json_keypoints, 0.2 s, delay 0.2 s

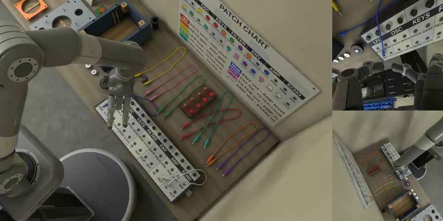R 462 13 142, -35 18 -92, -61 -79 8, 16, tips 0 -21 158, 30 119 162, 0 19 160, -30 124 157. Base. Camera 311 -425 1184, 23 22 -95, 66 -75 -2
{"arm": {"points": [504.5, -8.6, 252.4, 473.1, 27.5, 140.9, 451.1, -1.0, 143.8], "thumb": [0.0, -20.5, 157.9], "index": [30.3, 118.5, 162.4], "middle": [0.0, 18.8, 159.7], "ring": [-30.3, 124.4, 156.9]}, "base": [0.0, 0.0, 0.000]}

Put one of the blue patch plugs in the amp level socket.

{"arm": {"points": [502.5, -6.7, 248.4, 471.2, 29.4, 136.9, 449.4, 1.4, 139.6], "thumb": [0.0, -20.4, 158.0], "index": [30.3, 120.4, 160.3], "middle": [0.0, 18.1, 160.3], "ring": [-30.3, 124.3, 157.1]}, "base": [-0.2, 0.0, 0.000]}
